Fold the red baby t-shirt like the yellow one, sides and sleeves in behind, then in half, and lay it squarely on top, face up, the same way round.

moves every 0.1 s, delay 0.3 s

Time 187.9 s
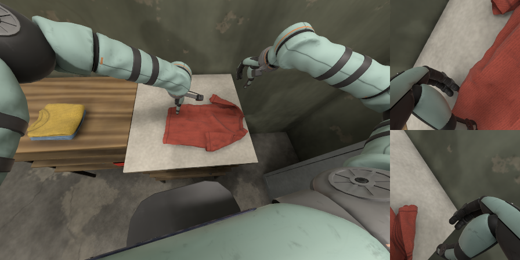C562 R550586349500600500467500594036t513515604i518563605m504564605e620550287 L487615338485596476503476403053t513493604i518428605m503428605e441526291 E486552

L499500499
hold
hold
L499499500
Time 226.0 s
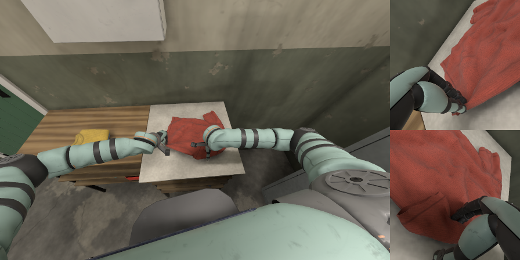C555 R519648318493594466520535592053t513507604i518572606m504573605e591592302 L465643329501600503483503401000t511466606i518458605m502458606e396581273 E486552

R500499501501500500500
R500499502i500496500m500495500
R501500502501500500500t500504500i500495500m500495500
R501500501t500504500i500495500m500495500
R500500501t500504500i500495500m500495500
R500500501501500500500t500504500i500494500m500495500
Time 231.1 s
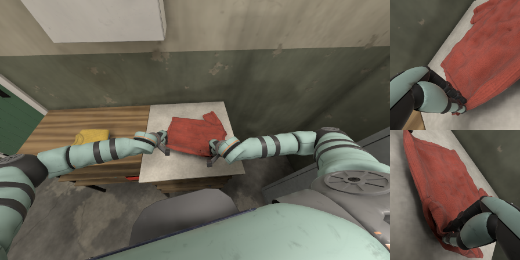C555 R524642315502600493467507594000t512532605i518540605m503539605e604584297 L465643329501600503483503401000t511466606i518458605m502458606e395581273 E486552

R503500491503485502500
R504500492503485502500
R504502492503486502500
R503504492503486503500
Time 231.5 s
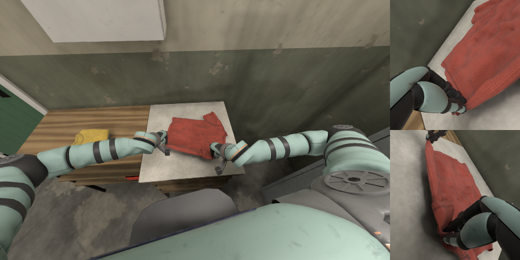C555 R525642311501600499447501585000t512533605i518540605m503539605e609579295 L465643329501600503483503401000t511466606i518458605m502458606e395581273 E486552

R503504493502486503500
R503504494502487502500
R503505495502489502500
R503505495502489502500
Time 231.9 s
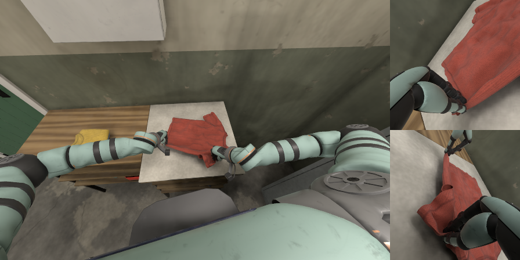C555 R526644309497600503430496571000t512533605i518540605m503540605e614575293 L465643330501600503483503401000t511466606i518458605m502458606e395581273 E486552

R502504495501490502500
R502504495501492501500
R502504497501493501500
R501502498501495501500
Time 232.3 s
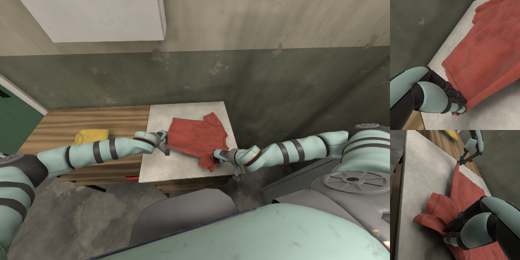C555 R527647307493600505419492558000t512533605i518540605m503540605e616572291 L465643330501600503483503401000t511466606i518458605m502458606e395581273 E486552

R500500498
R500499498500499500500
R500499499
hold
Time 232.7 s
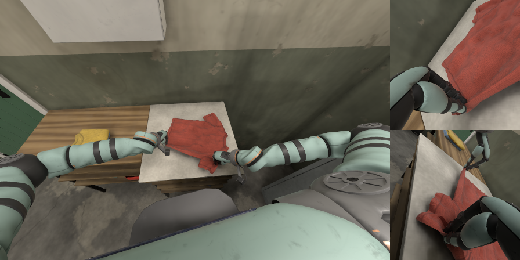C555 R528648306491599506415490552000t512533605i518540605m503540605e616572290 L465643329501600503483503401000t511466606i518458605m502458606e395581273 E486552

L499499499
L499500500
L500502502501500500500
R500499499 L500503503
R500500499 L500504504
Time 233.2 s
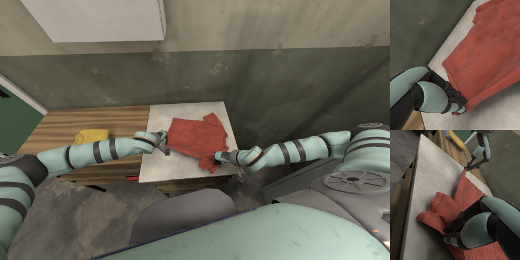C555 R528649306491599505415490551000t512533605i518540605m503540605e616571291 L465643330501600503483503401000t511466606i518458605m502458606e395581273 E486552

R500500499 L500505506
R500500499 L500504507501500500500
R501500499 L500504508
R501500498 L500504508
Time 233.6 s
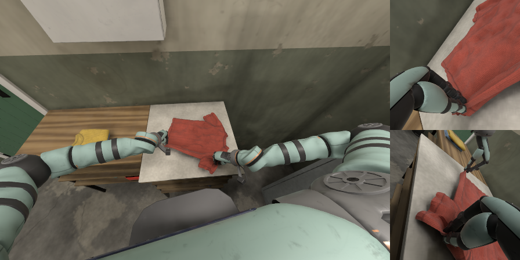C555 R528649306491599505415490551000t512533605i518540605m503540605e616572291 L465646332501600503483503401000t511466606i518458605m502458606e397583274 E486552

R500500498 L499503508
R500500498 L500502507
L500502505
L499501504
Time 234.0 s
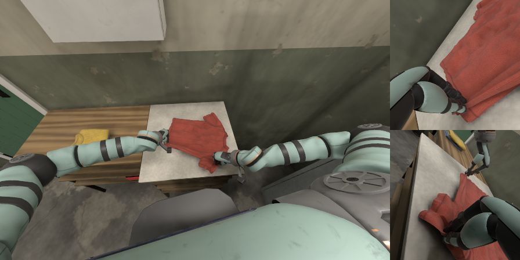C555 R528650306491599505415490551000t512533605i518540605m503540605e616572290 L465648336501600504483504402000t511466606i518458605m502458606e399583275 E486552

hold
hold
hold
R502499498t503519492i498488494m501495497 L499499498t504477491i498512494m502506496
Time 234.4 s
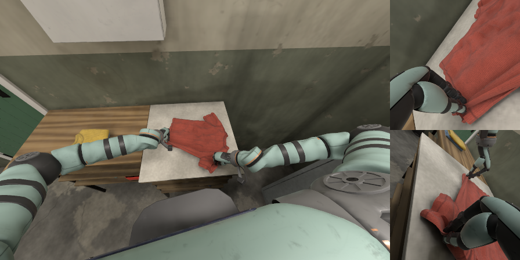C555 R528650306491599506415490551000t512533605i518540605m503540605e616572290 L466649338501600504483504402000t511466606i518458605m502458606e401584276 E486552

R504500497500500499500t502504497i499502499m500507499 L498499496t503494497i500499499m501495499
R505499496499500498500t501488499i500518501m500518500 L498498496t501513499i499483501m501483500
R504499496t502481500i500521501m501521501 L498498496t500521499i497478500m501481500
R504499496t501479500i500521499m501520499 L499498496t500523498i498478499m501483499
R504499496500500499500t500488500i500511499m501510499 L500498496t500513499i499489499m501491499
